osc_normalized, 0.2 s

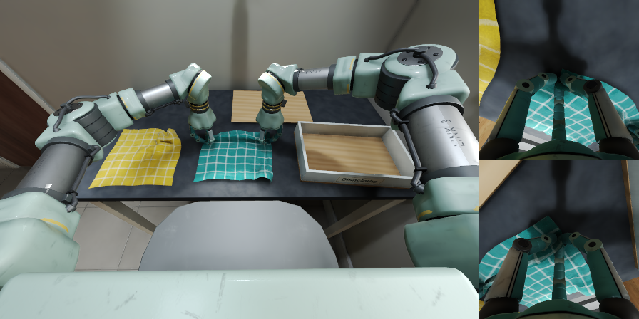R 554 -113 777, 0 -4 -100, -92 -39 2, 10, tips 0 -13 147, 10 6 147, -12 7 147. L 556 127 777, 0 3 -100, 94 -35 -2, 10, tips 0 11 148, 11 -7 147, -13 -8 147. Base. Camera 99 -1 1280, 58 -1 -81, -1 -100 0

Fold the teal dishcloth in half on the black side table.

[0.010, 0.005, 0.000, 0.000, 0.000, 0.000, 1.00, 0.000, 0.020, 0.000, -0.009, -0.005, 0.003, 0.014, -0.011, -0.001, -0.005, -0.010, 0.001, 0.000, 0.000, 0.000, 1.00, 0.000, -0.022, -0.001, -0.022, 0.009, -0.002, 0.014, 0.009, -0.002, 0.000, 0.000, 0.000]
